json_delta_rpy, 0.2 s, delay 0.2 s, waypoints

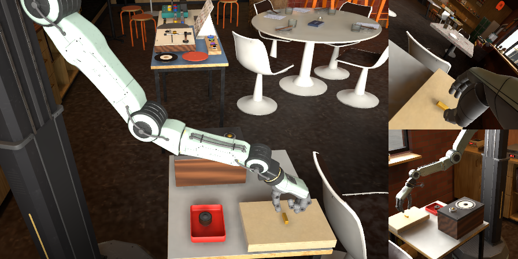R 752 44 113, -1 0 -100, 96 27 0, 40, tips 19 27 149, 31 86 150, 9 86 150, -13 49 80. Base. Camera 635 -794 942, -19 82 -54, 98 22 -2

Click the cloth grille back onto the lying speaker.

{"arm": {"position": {"x": -0.8, "y": 2.0, "z": -6.9}, "rotation": {"roll": -0.1, "pitch": -0.3, "yaw": -0.5}, "grip": 0.34, "thumb": {"thumb_x": 0.1, "thumb_y": 0.0, "thumb_z": 0.0}, "index": {"index_x": 0.1, "index_y": -0.1, "index_z": 0.2}, "middle": {"middle_x": 0.0, "middle_y": -0.3, "middle_z": 0.3}, "ring": {"ring_x": 0.0, "ring_y": 0.1, "ring_z": -0.7}}}
